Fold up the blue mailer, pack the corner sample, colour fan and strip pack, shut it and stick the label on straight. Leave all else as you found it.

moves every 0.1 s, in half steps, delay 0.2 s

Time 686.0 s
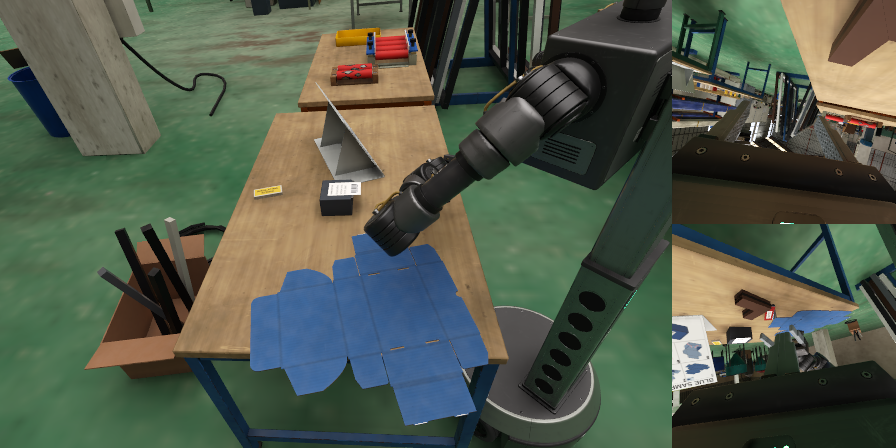C541 R619666533441563449565500424000e715595581 L583679515546542578413504549090e520647405

B437498527
B442498526
B449499522
B458499518
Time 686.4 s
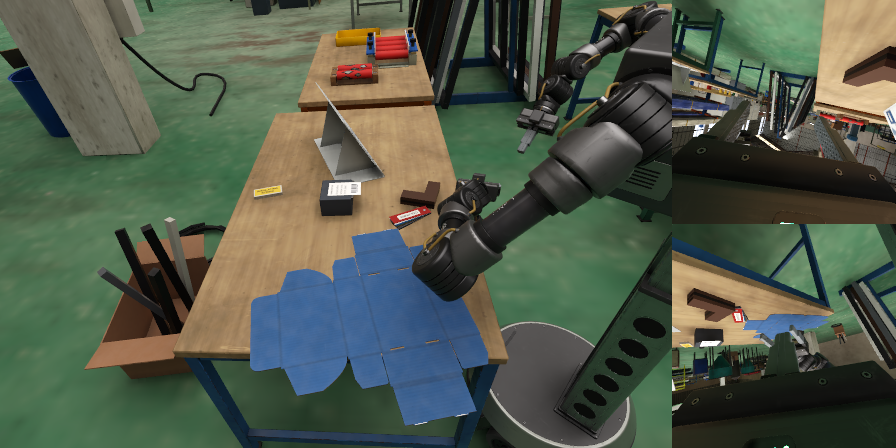C541 R630666509446563444572500431000e721595566 L596679488538542582409504540090e543646373

L498502504 B469499513
R498502504 B481500509
B492500503
B499500508
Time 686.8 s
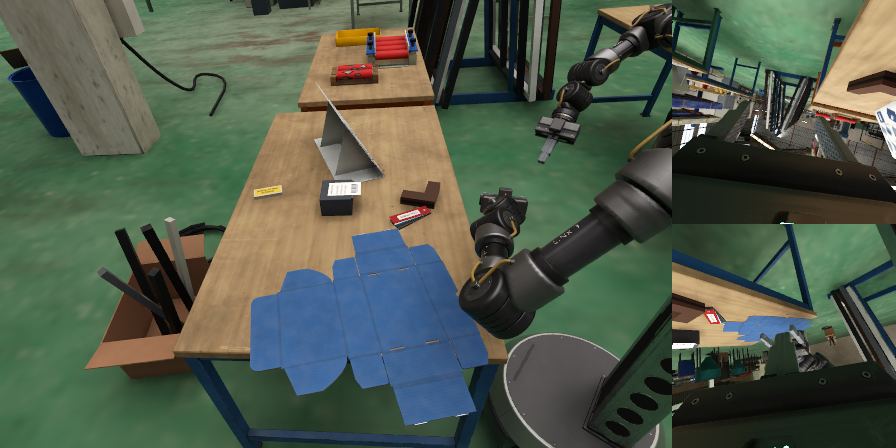C541 R638666494449563441576500435000e726595557 L606679471533542584406504535090e559647353

B500500520
R497500500 B499500535
B497500547
R500496493 L500498493 B496500556
